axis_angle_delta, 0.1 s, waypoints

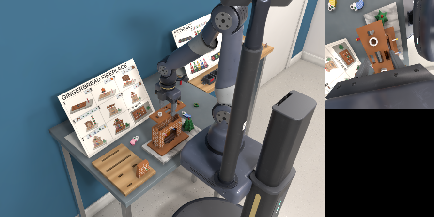R 328 67 170, 0 -1 -100, -100 0 0, 58. Base. Camera -425 840 1060, 55 -54 -63, -70 -71 0

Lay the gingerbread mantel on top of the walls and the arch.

position: -2.1 2.2 -0.2; rotation: 0.46 0.52 0.73 0.7; gripper: 5.3
base: 0.0 0.0 0.0
